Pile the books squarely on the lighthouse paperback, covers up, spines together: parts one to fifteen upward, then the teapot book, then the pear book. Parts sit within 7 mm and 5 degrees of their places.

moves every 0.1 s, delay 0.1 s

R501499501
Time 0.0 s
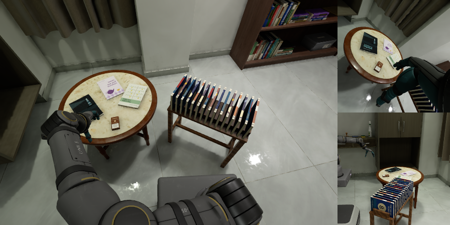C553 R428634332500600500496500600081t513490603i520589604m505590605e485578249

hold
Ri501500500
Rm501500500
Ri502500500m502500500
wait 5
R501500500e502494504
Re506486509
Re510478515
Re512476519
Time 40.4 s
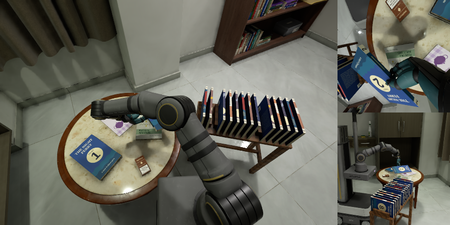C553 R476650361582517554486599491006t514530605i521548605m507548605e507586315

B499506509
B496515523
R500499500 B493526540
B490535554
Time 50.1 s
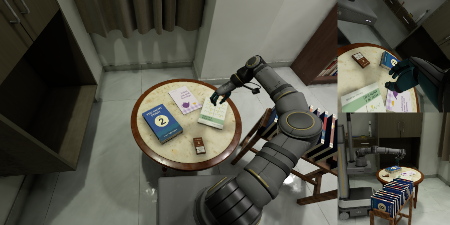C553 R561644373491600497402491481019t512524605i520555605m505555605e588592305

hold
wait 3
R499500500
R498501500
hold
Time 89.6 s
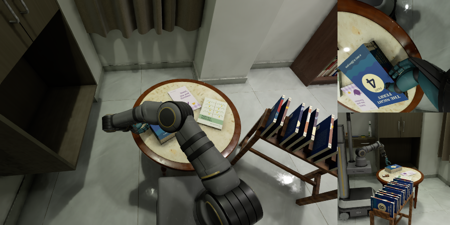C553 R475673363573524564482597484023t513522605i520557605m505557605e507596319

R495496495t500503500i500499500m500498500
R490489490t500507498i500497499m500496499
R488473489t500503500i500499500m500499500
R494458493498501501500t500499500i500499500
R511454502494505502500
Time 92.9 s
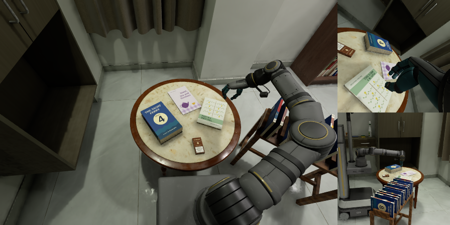C553 R576644382491600502405490531019t513524604i520555605m505554605e593594299

R500499500
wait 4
R499500500
hold
hold
hold
B500499499
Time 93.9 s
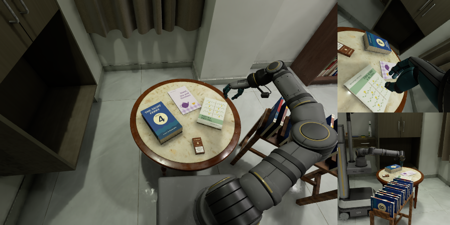C553 R576644382490599503406490532019t513524604i520555605m505554605e593594298

B503493490
B507482474
B512470456
B515461443
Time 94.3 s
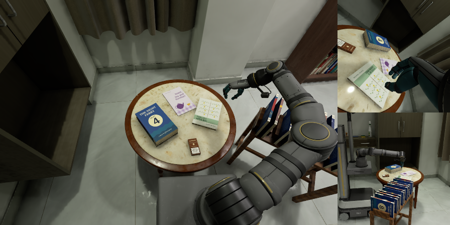C553 R576644382490599503406490532019t513524604i520555605m505554605e594594298

B516457436
B516457436
B514462443
B511471457
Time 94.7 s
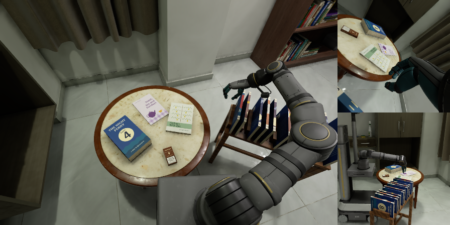C553 R576644382490599503406490532019t513524604i520555605m505554605e593594298

R499499500 B506483475
hold
hold
hold
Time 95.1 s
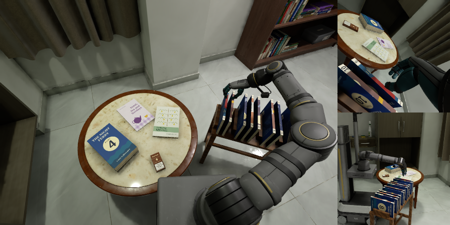C553 R576644382490599503406490532019t513524604i520555605m505554605e593594298

hold
hold
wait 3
R499506501
R499513501
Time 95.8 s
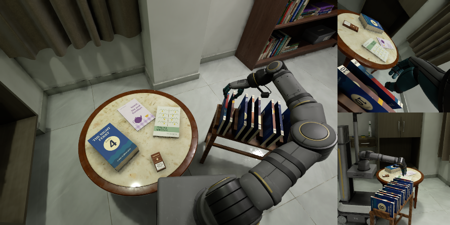C553 R576644382490599503406490532019t513524604i520555605m505554605e593594298

R498522502
R499528502
R499529501
R499525501
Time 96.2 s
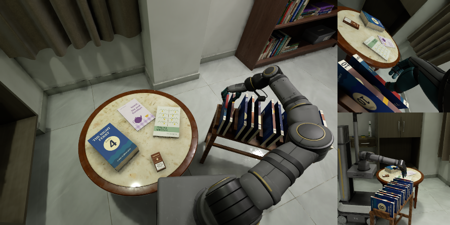C553 R575653383490599503406490532019t513524604i520555605m505554605e594598299

R499520500
R500516500
R500510500
R500505500
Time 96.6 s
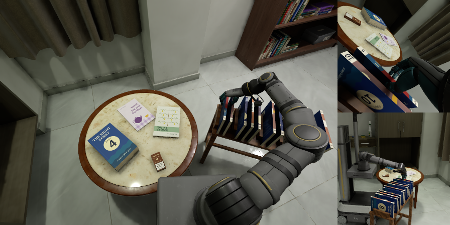C553 R575659383490599503406490532019t513524604i520555605m505554605e594601300

hold
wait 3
Rt500502500i500498500m500497500
R499500501500499499500t500504500i500496500m500495500
R498500501t500504500i500496500m500495500
